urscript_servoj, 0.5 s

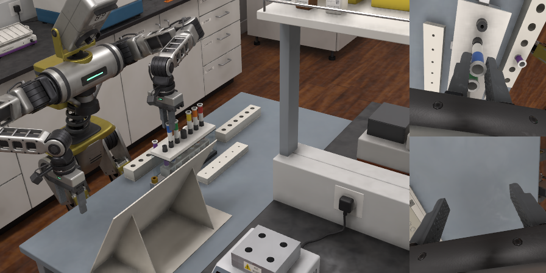R joints 120 78 -122 110 -85 86 -59, 380 -380 121, 0 0 -100, -100 0 0, 80. L joints 112 16 -100 91 -69 87 -17, 425 14 205, 0 0 -100, -100 0 0, 19. Torso joints 415. Base. Camera 1506 -1112 1071, -55 66 -51, 79 60 -7
servoj([2.1016, 1.3572, -2.1314, 1.9277, -1.4823, 1.4999, -1.0302]) # right
rq_move(69) # right
servoj([1.9544, 0.2726, -1.7405, 1.5843, -1.2008, 1.5102, -0.3041]) # left
rq_move(210) # left
set_torso([0.415])
set_base([0.000, 0.000, 0.0000])

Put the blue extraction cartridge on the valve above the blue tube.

rq_move(68) # right
servoj([1.9435, 0.2738, -1.7457, 1.5916, -1.2119, 1.4995, -0.2995]) # left
rq_move(233) # left
set_base([0.000, 0.000, -0.0001])
